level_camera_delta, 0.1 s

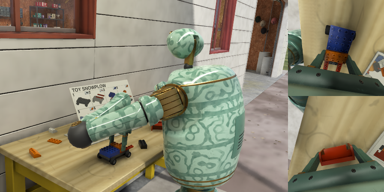R 135 553 1514, 2 99 -17, -100 1 -6, 95. L -81 536 1149, -3 100 2, -79 -3 61, 63. Base. Camera 590, 2 25 97, 100 -8 0

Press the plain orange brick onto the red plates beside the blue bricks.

R498500501500500500488 L500512499499500499487 B500500500
